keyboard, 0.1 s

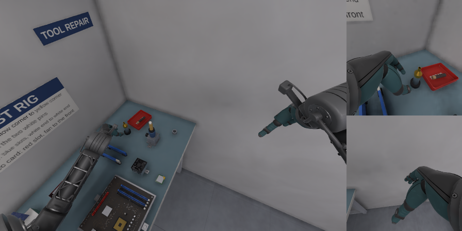R 315 365 283, -24 96 16, 78 9 61, 96, tips 15 -12 123, 21 106 124, 4 106 125, -13 107 122. L -298 642 457, 36 82 45, 79 0 -62, 22, tips 15 -21 124, 15 -73 125, 7 -43 74, -10 -40 66. Base. Camera 1527, 0 75 67, 100 0 0

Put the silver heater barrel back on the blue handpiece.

L> a2 f2 w4
